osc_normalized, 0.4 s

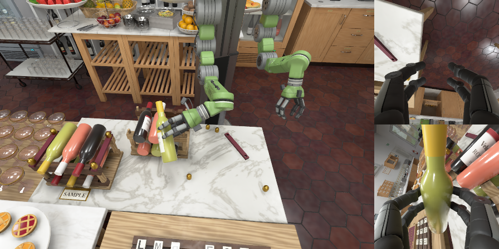R 497 -555 250, -4 -93 -38, -50 35 -79, 49, tips 18 -32 146, 18 33 146, -18 34 146, -18 -32 146. L 533 58 164, 38 -11 -92, 22 98 -3, 44, tips 18 30 146, 18 -30 146, -18 -30 147, -18 31 147. Base. Camera 979 -653 809, -64 25 -73, 36 93 0

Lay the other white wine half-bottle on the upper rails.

[-0.273, 0.166, -0.004, 0.083, -0.355, -0.224, 0.46, 0.000, 0.000, 0.000, 0.000, 0.000, 0.000, 0.000, 0.000, 0.000, 0.000, 0.000, 0.000, 0.000, 0.000, 0.000, 0.000, 0.000, 0.000, 0.31, 0.000, 0.000, 0.000, 0.000, 0.000, 0.000, 0.000, 0.000, 0.000, 0.000, 0.000, 0.000, 0.000, 0.000, 0.000]
